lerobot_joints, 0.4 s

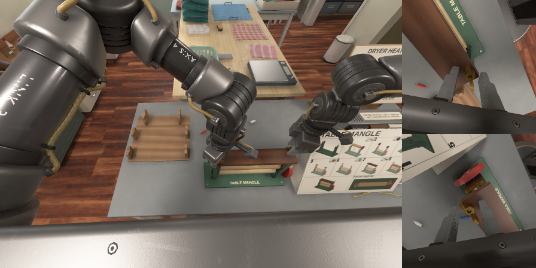R joints 111 54 -122 136 -71 -2 101, 374 -343 203, 0 0 -100, -92 38 0, 34. L joints 112 -18 -113 111 -55 9 -98, 340 -72 203, 1 0 -100, -71 71 0, 34. Torso joints 876. Base. Camera 121 -4 693, 56 -3 -83, -5 -100 0
{"right_j1.pos": 111.0, "right_j2.pos": 54.0, "right_j3.pos": -122.3, "right_j4.pos": 135.9, "right_j5.pos": -70.9, "right_j6.pos": -2.2, "right_j7.pos": 100.5, "right_grip.pos": 31, "left_j1.pos": 111.8, "left_j2.pos": -17.6, "left_j3.pos": -113.2, "left_j4.pos": 111.1, "left_j5.pos": -55.5, "left_j6.pos": 9.0, "left_j7.pos": -97.9, "left_grip.pos": 31, "t1.pos": 875.6, "forward.pos": 0.0, "left.pos": 0.0, "turn_left.pos": 0.0}

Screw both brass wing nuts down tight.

{"right_j1.pos": 111.9, "right_j2.pos": 54.2, "right_j3.pos": -122.0, "right_j4.pos": 136.2, "right_j5.pos": -71.4, "right_j6.pos": -1.2, "right_j7.pos": 100.8, "right_grip.pos": 31, "left_j1.pos": 112.4, "left_j2.pos": -17.4, "left_j3.pos": -112.6, "left_j4.pos": 111.5, "left_j5.pos": -55.7, "left_j6.pos": 9.4, "left_j7.pos": -97.6, "left_grip.pos": 31, "t1.pos": 875.6, "forward.pos": 0.2, "left.pos": 0.0, "turn_left.pos": 0.0}
